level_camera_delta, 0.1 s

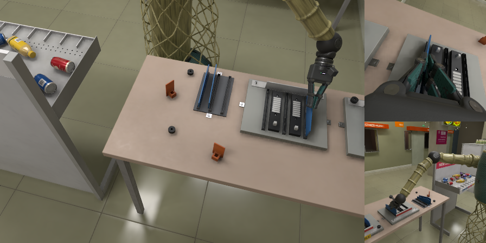R 507 897 692, -19 68 -71, -97 -1 25, 3. Base. Camera 990, 0 83 56, 100 -1 0

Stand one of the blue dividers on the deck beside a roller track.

R499504499500500500497 B500500500
